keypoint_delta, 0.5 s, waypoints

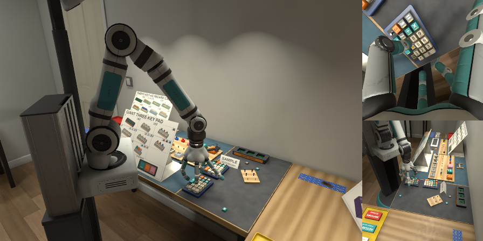R 54 558 825, 0 100 0, -60 0 -80, 64, tips 0 -46 147, 109 -36 133, 22 30 147, -22 30 147, -111 -36 131. Base. Camera 644, -1 34 94, 100 2 0

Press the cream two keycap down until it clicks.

R500500500493500491507500509t500509500i504499496m498498499r503497499l498499498 B500500500
